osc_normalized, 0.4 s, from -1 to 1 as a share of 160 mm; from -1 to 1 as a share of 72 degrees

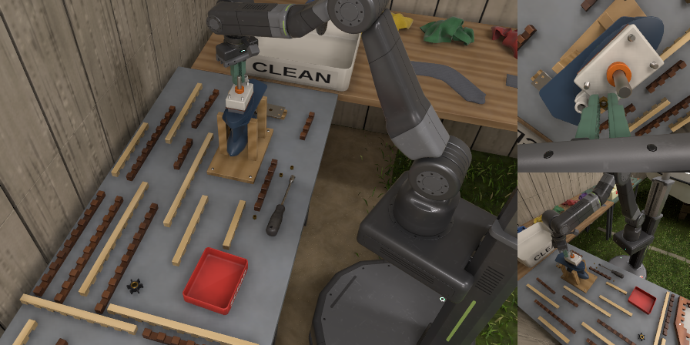R 660 33 262, 0 0 -100, 24 97 0, 9. Base. Camera -104 866 1115, 43 -52 -74, -77 -64 0

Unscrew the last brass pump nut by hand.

[-0.004, 0.000, 0.001, -0.001, 0.004, 0.040, 0.56, 0.000, 0.000, 0.000]
